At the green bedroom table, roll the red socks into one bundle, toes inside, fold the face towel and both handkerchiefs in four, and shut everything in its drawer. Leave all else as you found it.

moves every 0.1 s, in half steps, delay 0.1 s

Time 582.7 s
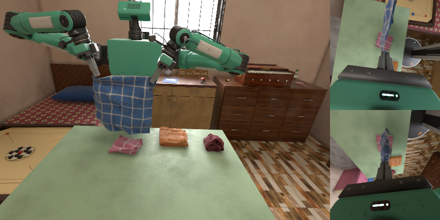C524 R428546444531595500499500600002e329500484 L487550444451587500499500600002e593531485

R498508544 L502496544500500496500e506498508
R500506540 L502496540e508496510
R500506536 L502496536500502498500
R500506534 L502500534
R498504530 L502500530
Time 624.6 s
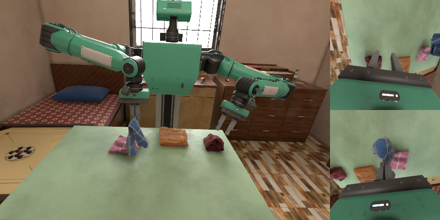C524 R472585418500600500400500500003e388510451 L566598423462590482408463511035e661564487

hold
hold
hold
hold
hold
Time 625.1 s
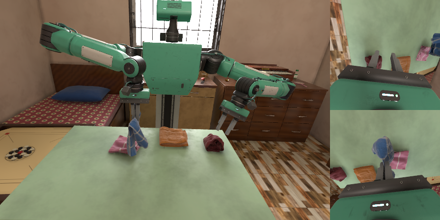C524 R471585419500600500400500500003e388509451 L566598423462590481408463511035e661564487

hold
hold
hold
hold
hold
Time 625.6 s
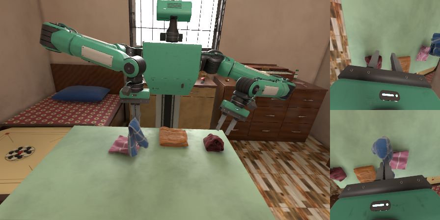C524 R471585418500600500400500500003e388509451 L566598423462590481408463511035e661564487

hold
hold
hold
hold
hold
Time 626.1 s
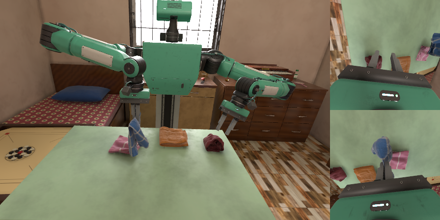C524 R471585418500600500400500500003e388509451 L566598423462590481408463511035e661564487

hold
hold
hold
B499500500
B493498500
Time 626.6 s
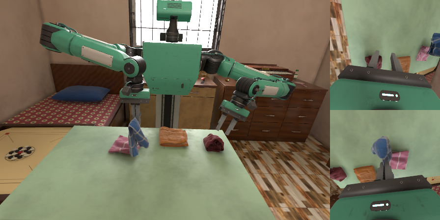C524 R471585419500600500400500500003e388509451 L566598423462590481408463511035e661564487

B483494500
B472491500
B462488500
B453485500
B447483500
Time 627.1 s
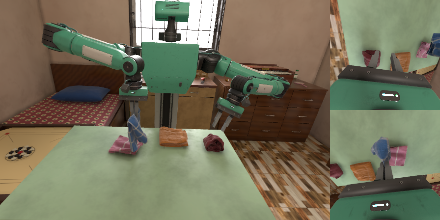C524 R467585431500600500400500500003e382509467 L562598436462590482408463511035e656564503

B441481500
B437480500
B433479500
B433479500
B433478500
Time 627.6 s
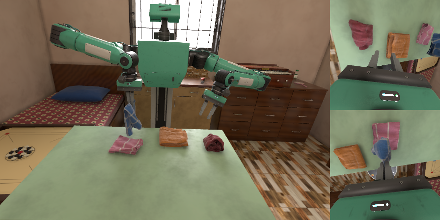C524 R456585467500600500400500500003e372509500 L551598472462590481408463511035e646564536

B436479500
B439481500
B446483500
B453485500
B462487500
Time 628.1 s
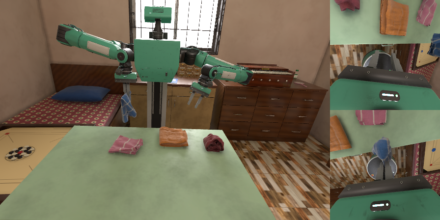C524 R446584498500600500400500500003e362510530 L541598502462590481408463511035e636564566

B470490500
B481494500
B491497500
hold
hold
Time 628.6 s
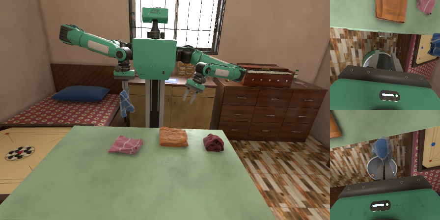C524 R443585506500600500400500500003e359510539 L538598511462590481408463511035e633564575

hold
hold
hold
hold
hold
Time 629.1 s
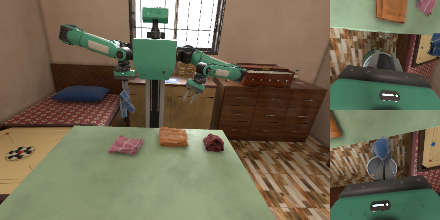C524 R443585506500600500400500500003e359509539 L538598511462590481408463511035e633564575

L494512502490508492500
L490524506482516484500
L486530510478518478500
L488528508478518478500
L486530508476520480500
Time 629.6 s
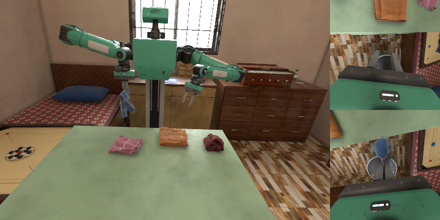C524 R443585506500600500400500500003e359509539 L536604512471592473406478527035e631567573

L488530506476520480500
L488530508478518478500
L488528508478518478500
L486528508478518480500
L486526508476520480497
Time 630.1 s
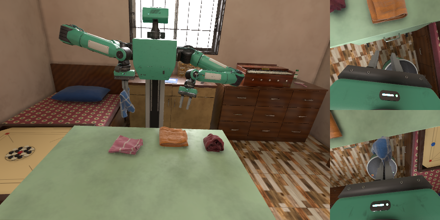C524 R443585506500600500400500500003e359509539 L533611513481590460410501543035e628572571

L486528506476520478500
L488528506478518478500
L486526508478518480500
L486526508478518480500
L486528508478518480500
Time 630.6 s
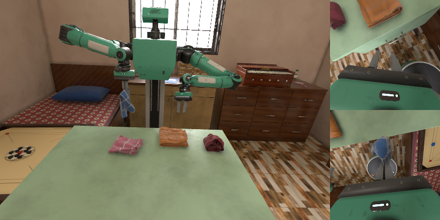C524 R443585506500600500400500500003e359509539 L529620514490582443423529556032e624579570

L486528506478518480500
L486528506478520478500
L484528502476520478500
L484532500476520480500e482520496
L484534496476518480500
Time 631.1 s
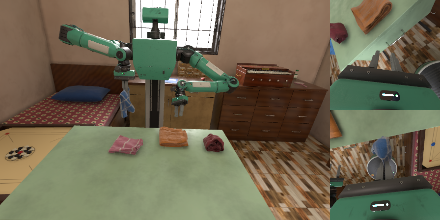C524 R443585506500600500400500500003e359510539 L526627515493571430439552560032e621585570

L484534494476520478500
L482534492476520478500
L482536492476520478500
L482536492476520478500
L482538492476520478500
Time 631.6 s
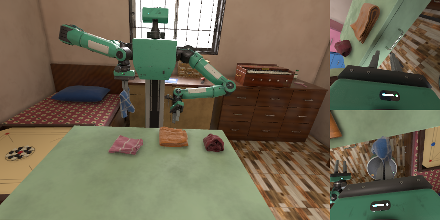C524 R443585506500600500400500500003e359509539 L522636512492556418462575555032e616591570

L482536490478520480500
L482536492478520480500e484512490
L482536492476520478497
L482536492476520478500
L480536494476520478500
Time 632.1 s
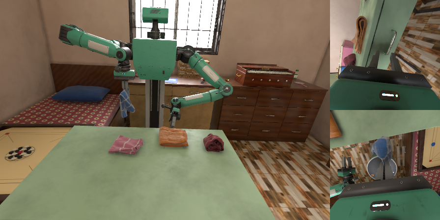C524 R443585506500600500400500500003e359509539 L516647509484539409490591540029e612596568

L480536494476520478500
L480534494478518480500
L490520496486512488500
hold
L500498502
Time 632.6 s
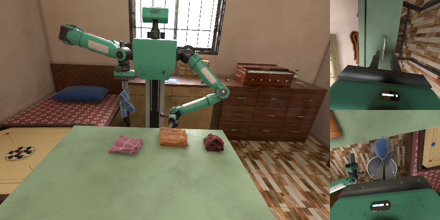C524 R443585506500600500400500500003e359509539 L513654508477527407507596526029e609599568

hold
L500500500
L498500490
L498500480
L496502474
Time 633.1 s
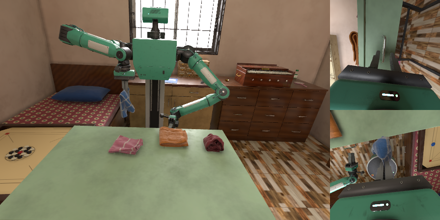C524 R443585506500600500400500500003e359509539 L512654505477527407506596526029e608599567

L496504472e490496482
L494504472
L494504474
L494506476
L494506476
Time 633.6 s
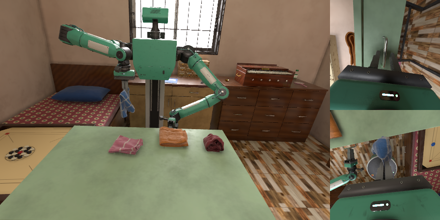C524 R443585506500600500400500500003e359509539 L511656498477527407506596526029e605599563

L496504484
hold
hold
L500496502500500500471
hold
hold
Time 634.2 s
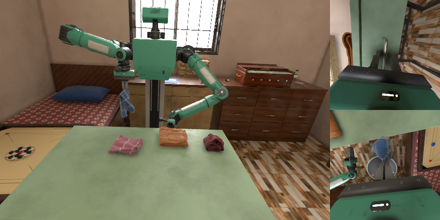C524 R443585506500600500400500500003e359509539 L511657496477527407506596527010e604599562

hold
L500498502500500498500
hold
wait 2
L500498508
L500498514
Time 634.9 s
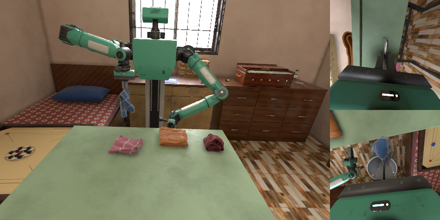C524 R443585506500600500400500500003e359509539 L511657496477527407505596527010e604599563

L500498520
R500498504 L500500526
L498500542
L498500556e506504510
L498500562e506504512
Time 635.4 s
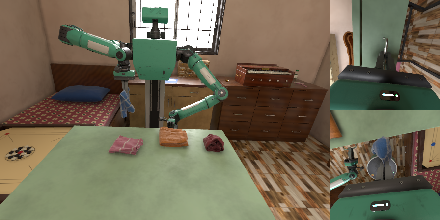C524 R443585506500600500400500500003e359509539 L511657500477526406504596526010e605600565

L500500562e506504514
L500500566
L500500572
L500500578
L500500578
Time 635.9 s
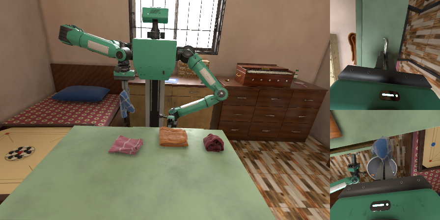C524 R443585506500600500400500500003e359509539 L510657513478526406504596526010e607603570

L500500576e506508520
L500500574e504508518
L500500574e504510522
L500500576e504510526
L500500576e502510526
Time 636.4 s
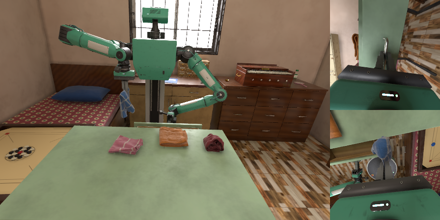C524 R443585506500600500400500500003e359510539 L510657530478526406504596526010e607606576

L500500578e502512526
L500500576e502512526
L500500572e502512526
L502500552e502506518
L502500530
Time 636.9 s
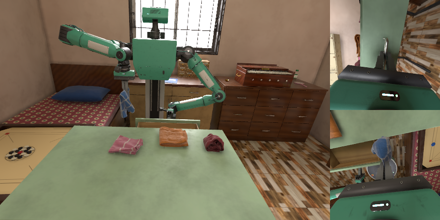C524 R443585506500600500400500500003e359510539 L510657544477526406504596526010e608609582

hold
hold
L502500528
L502500542
L502500552
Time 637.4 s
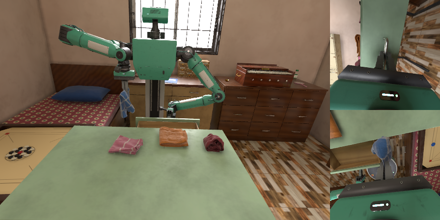C524 R443585506500600500400500500003e359510539 L510657548477526406504596526010e607609583

L502500550
L502500550
L502500550e498506512
L502500550
L502500548
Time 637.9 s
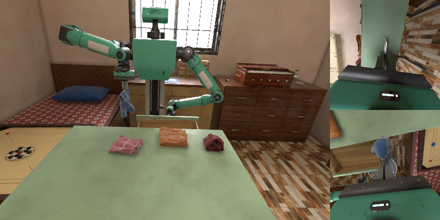C524 R443585506500600500400500500003e359510539 L510657557477526406504596526010e607611587

L502500550
L502500548
L502500536
L502500524
hold
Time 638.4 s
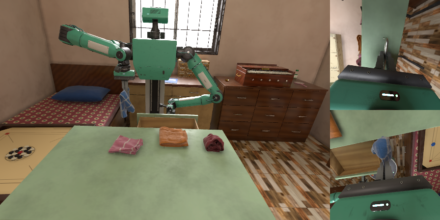C524 R443585506500600500400500500003e359510539 L510657562477526406504596526010e607612590

hold
L502500526
L502500538
L502500544
L502500544
L502500544e496506510
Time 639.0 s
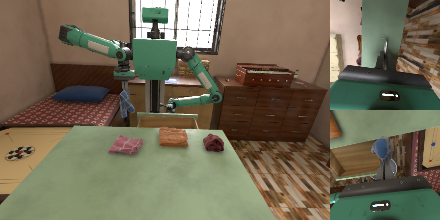C524 R443585506500600500400500500003e359510539 L510657566477526406504596526010e606614593

L502500546
L502500556
L502502562
L502502556
hold
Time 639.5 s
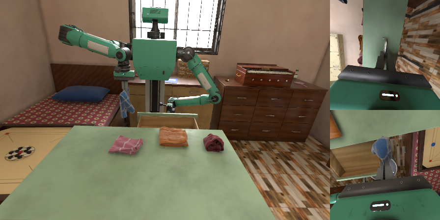C524 R443585507500600500400500499003e359510539 L510656575477526406507596526000e606615596

hold
hold
hold
hold
hold
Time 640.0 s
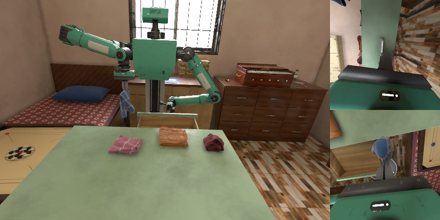C524 R443585506500600500400500500003e359510538 L510657575477528407507596527000e606615596

R500498502
hold
L500486502496500500510
L500456506488500502507
L500430506484500504505
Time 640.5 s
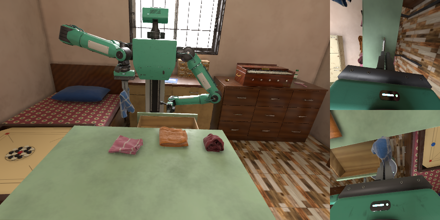C524 R443585506500600500400500500003e359510538 L510653575477524406506597523004e606615596

L502420502482500506500e508492496
L502414494480500506506e508490490
L502404484480500506500e510488486
L502402472480500504504e514482482
L506406460480500504500e516478474
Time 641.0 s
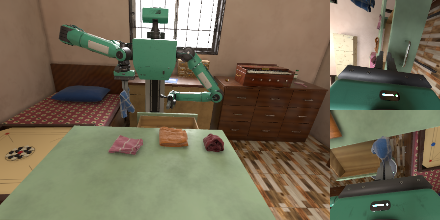C524 R443585506500600500400500500003e359510538 L511628571476506403502600506015e609611594

L508420446482498504500e518474468
L512440434e522468464
L518460422496498500505e526460462
L520474416500498500500e528456462
L522482412500498500500e526454464
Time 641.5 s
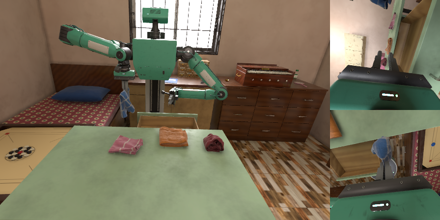C524 R443585506500600500400500500003e359510538 L514616554478500403500600500020e615603585

L522484410500498500500e524452464
L522486410500498500505e522454468
L524486412500496500500e520456472
L528486418504494504503e518458476
R502500502 L532488422512490512500e516462480
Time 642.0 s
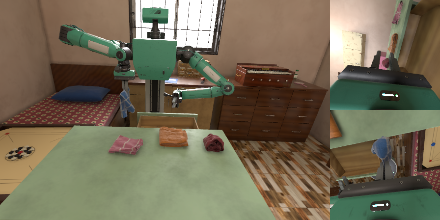C524 R443585506500600500400500500003e359510539 L521612528481501402498600502028e621591577

R506504504 L536490426518486520503e512468484
R514508506 L538490428522482524500e512470486
R524512508 L538490430522482524503e512470486
R536520512500500496500 L540492432522482522500e514468486
R548528514 L542492432522482522503
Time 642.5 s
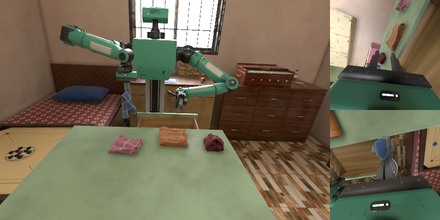C524 R449589508501600500400501499003e363511535 L532610509495518402476595518037e624583574

R558532516500500494500 L538490432522484522500
R564536518500500494500 L538492436522484522503
R566540518500500494500 L536492440522482522500
R568540518500500494500e558520464 L532492450522482522500
R568536516498500494500e556516468 L528494460522482524500
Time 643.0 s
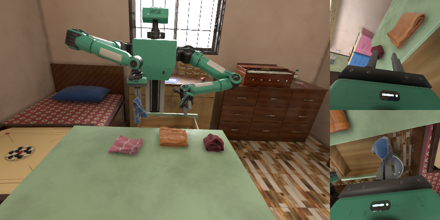C524 R467599511505600500400505500003e375516526 L541608493504537407454583531040e626576571

R568532516498500494500e556518470 L524494472522482524500
R568530514500500494500 L522494480522482524500
R568528510500500492500 L520492484522482524503
R566524508500500492500 L518496486522482524500
R564522508500500492500 L516494486522482524500e504480490
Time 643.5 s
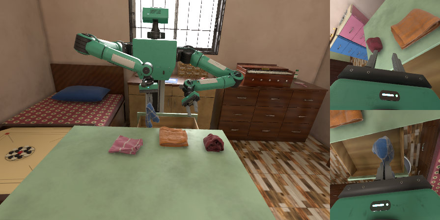C524 R483606513511599500401511500003e390521519 L546608488508554416433565536043e627572569

R564522508500500492500 L518494486522484522500
R562522506500500492500 L518494486524482524500
R558522504498500492500 L516496488524482524500
R554522504498500492500 L514494488522482524503
R548524504e546522490 L514492488522482524500
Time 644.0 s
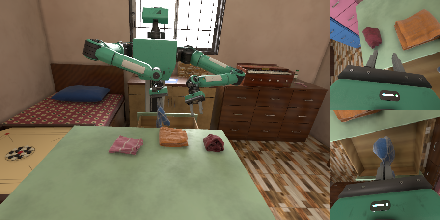C524 R500613514517599500401517500003e403528515 L551607484506573432414539534046e628567568

R542524504e546520492 L516492486522482524500
R538526504e544518494 L516492486522482524500
R534528504 L516494488524482524500
R532526502 L514490486524482524500
R530526502 L514492488522482524503
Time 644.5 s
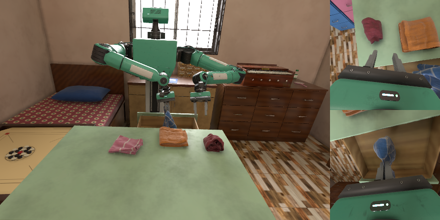C524 R509620514517598500402517500003e414533514 L555606480499585448404515525046e628565566

R530526502 L512492488522482524500
R532526502 L514490488522484524500
R532526502 L512490486522484524500
R526520502 L514490488522482524500
R514510502 L512492488522482522500
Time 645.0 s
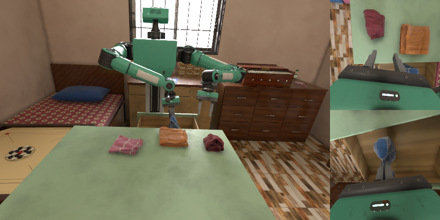C524 R518627514517599500401517500003e423538514 L560604476485593467401487508049e628564565

R502500502 L510490490518486518500
L504494496510492510500
hold
hold
hold
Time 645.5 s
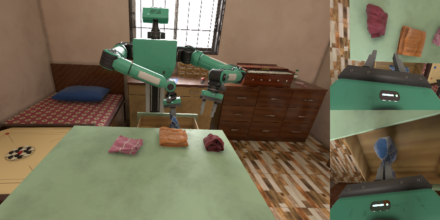C524 R518627514517598500402517500003e423539514 L561603475480594472402480502049e627564564

hold
R496498502
L496498502
hold
hold
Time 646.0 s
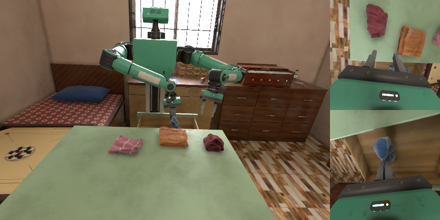C524 R518627515517598500402517500003e423539514 L561603475481594472402480502049e627564564

hold
hold
hold
R496500502
R486508502
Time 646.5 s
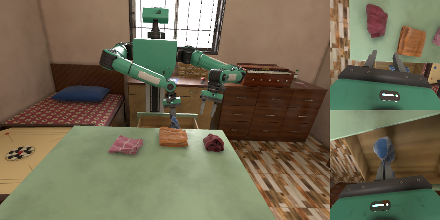C524 R518628515517598499402517500003e423539514 L561603475481594472402480502049e627564564

R476518500
R468524500
R468526500
R468524500
R468522500
